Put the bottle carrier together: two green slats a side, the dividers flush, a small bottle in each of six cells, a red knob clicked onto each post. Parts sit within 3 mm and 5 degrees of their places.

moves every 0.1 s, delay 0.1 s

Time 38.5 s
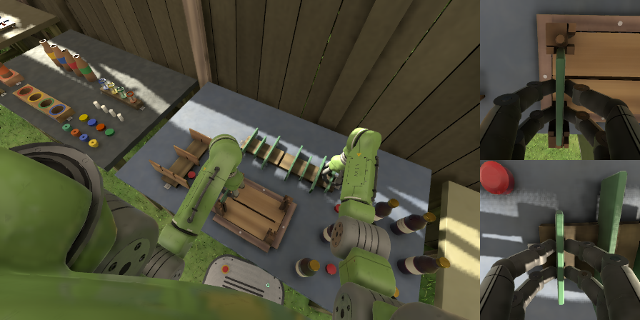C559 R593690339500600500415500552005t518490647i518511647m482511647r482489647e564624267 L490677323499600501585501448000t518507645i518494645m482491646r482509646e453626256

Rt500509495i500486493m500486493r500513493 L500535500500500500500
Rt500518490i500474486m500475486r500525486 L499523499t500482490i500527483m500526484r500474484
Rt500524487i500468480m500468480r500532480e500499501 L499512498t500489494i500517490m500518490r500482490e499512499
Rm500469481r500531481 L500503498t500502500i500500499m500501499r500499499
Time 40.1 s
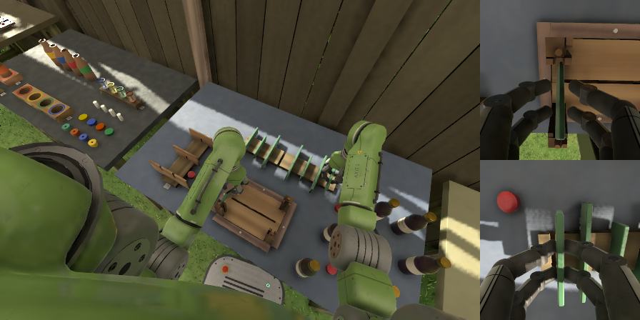C559 R583675331500600501415500552002t518492646i518509646m482509646r482491645e558622258 L494666327499600501585501448019t518517646i518482646m482483647r482517646e456621262

R455483467 L531487540
R455484468 L534502543
R454484467 L535510544
R454484466 L535515543
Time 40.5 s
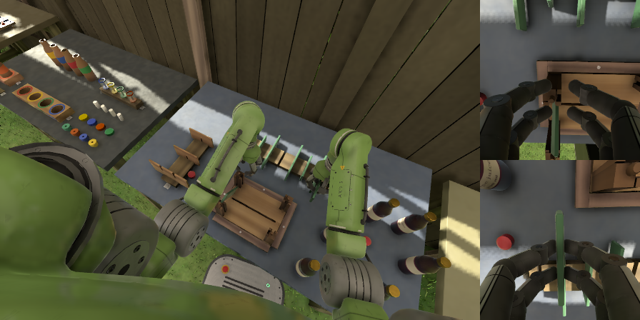C559 R564668318501600501415500552002t518492646i518509646m482509646r482491645e551622243 L507665344499600500585501448019t518517646i518482646m482483647r482517646e468617280

R455483466 L534515543501500499500
R454483466 L534515543
R454483466 L534516543501499499500
R455484467 L534516543
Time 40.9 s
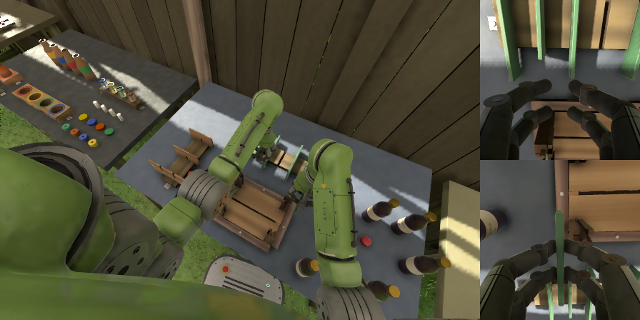C559 R545661306501600501415500552002t518492646i518509646m482509646r482491645e547621231 L522671361499600499585500448019t518517646i518482646m482483647r482517646e480613298

R459487470 L534516543
R472496479 L531514538
R485505488 L527512534
R492509494 L522510528
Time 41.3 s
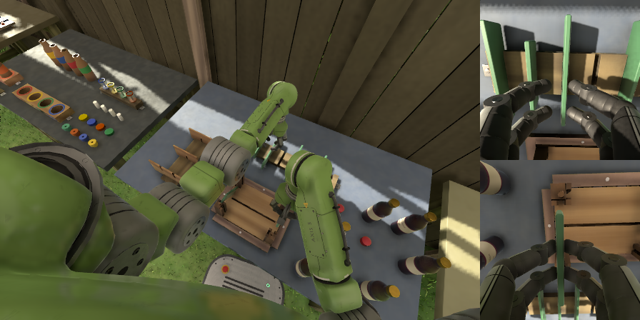C559 R533659297500600501415500552002t518492646i518509646m482509646r482491645e547621225 L535677377499600498586500448019t518517646i518482646m482483647r482517646e493603315

L517508522
L511506514
R499499498500500501500e500492499 L505502507
hold
